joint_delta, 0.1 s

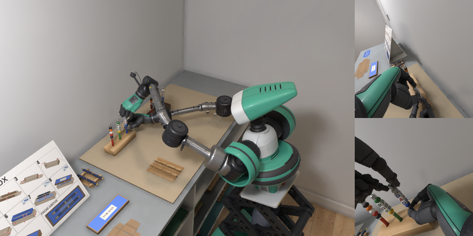R joints 108 -7 -94 50 45 -21 127, 722 264 77, 17 91 -36, 98 -18 1, 0, tips 17 36 124, 17 56 126, 7 45 63, -10 43 56, -22 42 51. L joints 133 25 -100 57 65 -103 120, 720 271 171, 40 0 -92, -1 -100 0, 9, tips 15 -30 124, 15 -64 126, 6 -44 74, -10 -40 66, -21 -39 59. Torso joints 123. Base. Camera -314 1120 1092, 51 -63 -58, -78 -63 1

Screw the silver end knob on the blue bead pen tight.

Rt503516494i502485494m500500500r500500500l500500500 L499500500499500501500496t500496500i500505500m500500500r500500500l500500499 B500500500
